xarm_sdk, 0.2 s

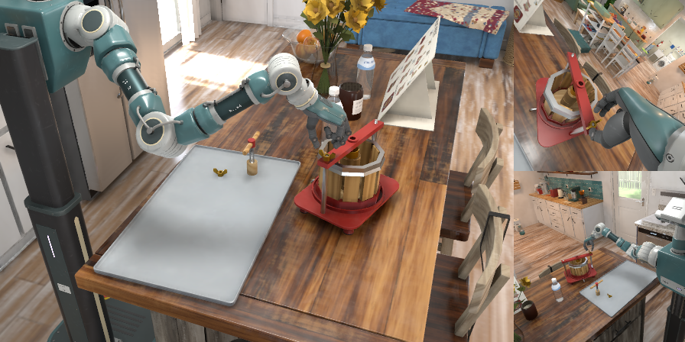R 57 -766 249, 3 0 -100, 49 -87 1, 30, tips 15 24 124, 24 69 125, 7 69 125, -10 41 66, -22 39 60. Base. Camera -1012 -1026 904, 77 32 -56, 37 -93 -2
arm.set_servo_cartesian([56.8, -766.0, 249.0, 179.3, -1.6, 29.1])
arm.set_gripper_position(266)
arm.move_thumb(15.0, 24.2, 124.2)
arm.move_index(23.8, 69.1, 125.3)
arm.move_middle(6.5, 69.4, 125.4)
arm.move_ring(-9.9, 40.6, 65.9)
arm.move_little(-21.7, 39.1, 59.7)
base.move(0.0, 0.0, 0.0)

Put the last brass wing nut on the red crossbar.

arm.set_servo_cartesian([68.9, -726.2, 259.3, 179.7, -1.5, 38.6])
arm.set_gripper_position(278)
arm.move_thumb(15.3, 23.9, 124.5)
arm.move_index(23.8, 68.8, 126.0)
arm.move_middle(6.2, 70.5, 125.4)
arm.move_ring(-10.0, 40.6, 66.1)
arm.move_little(-21.5, 39.1, 59.9)
base.move(0.0, 0.2, 0.0)
